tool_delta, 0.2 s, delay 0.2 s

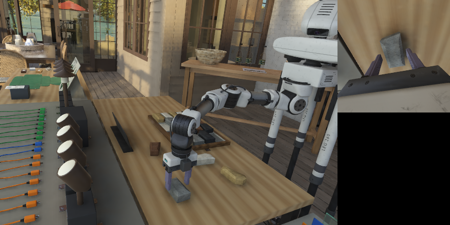R 73 521 695, 0 100 0, 87 0 49, 67. Base. Camera 564, 3 35 94, 100 -8 0

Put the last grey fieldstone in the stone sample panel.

R501500508500500500474 B500500500
